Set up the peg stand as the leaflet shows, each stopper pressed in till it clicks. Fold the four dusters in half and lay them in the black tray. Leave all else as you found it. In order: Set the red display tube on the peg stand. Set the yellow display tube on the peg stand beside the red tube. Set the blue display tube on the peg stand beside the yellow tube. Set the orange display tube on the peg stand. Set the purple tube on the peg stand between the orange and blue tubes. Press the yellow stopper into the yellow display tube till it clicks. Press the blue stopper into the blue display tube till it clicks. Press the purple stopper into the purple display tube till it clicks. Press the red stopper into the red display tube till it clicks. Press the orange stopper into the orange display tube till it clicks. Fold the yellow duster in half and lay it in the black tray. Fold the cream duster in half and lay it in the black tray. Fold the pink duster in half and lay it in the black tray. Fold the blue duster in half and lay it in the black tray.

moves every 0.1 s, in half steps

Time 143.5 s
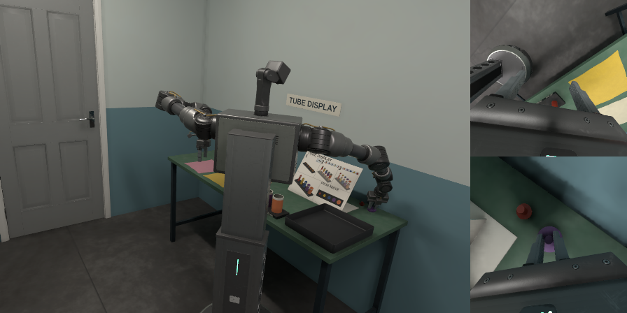C518 R723706701503589545600500493019e682608631 L461656723500600500524500597088e410567697

R500500500500500500492
hold
R501500498500500500493
hold
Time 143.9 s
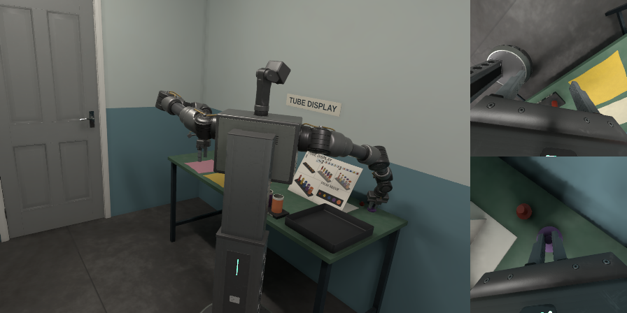C518 R723706701503589545600500493014e682608631 L461656723500600500524500597088e410567697

hold
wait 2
R499488497
R499474493
R499454487
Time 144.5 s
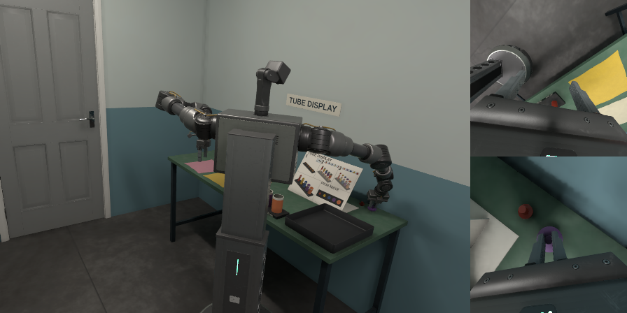C518 R723703700503589545600500493014e684606630 L461656723500600500524500597088e410567697

R496442479
R484436465
R471440449
R458450433
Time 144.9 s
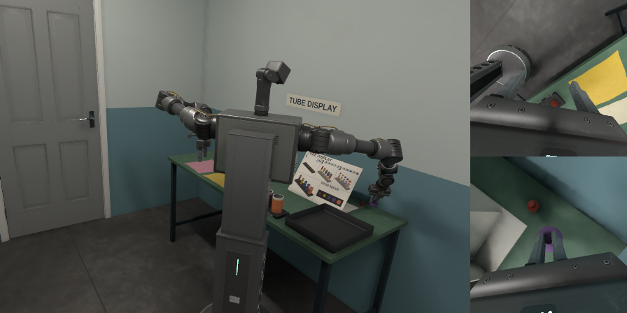C518 R719692692504589545600499493014e690595618 L461656723500600500524500597088e410567697

R450456426
R442462424
R437466431
R428472443497502501500
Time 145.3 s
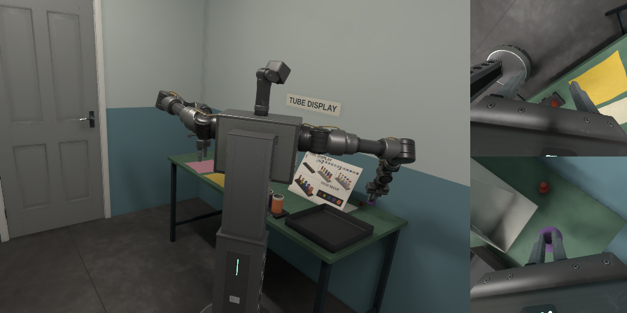C518 R708685678504589545600500493014e693588598 L461656723500600500524500597088e410567697

R419476456493504501500
R411480470490506503500
R406482477490506503500
R402484480490506503500e502490505
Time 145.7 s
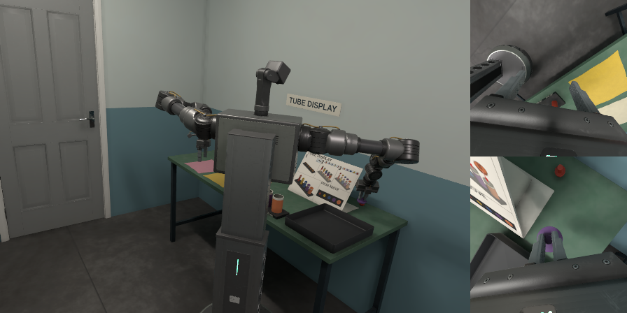C518 R690681672505591540599500489014e693587590 L461656723500600500524500597088e410567697

R400484481490504503500
R399484482488504502500
R400486485488504502500
R403486499491502501500
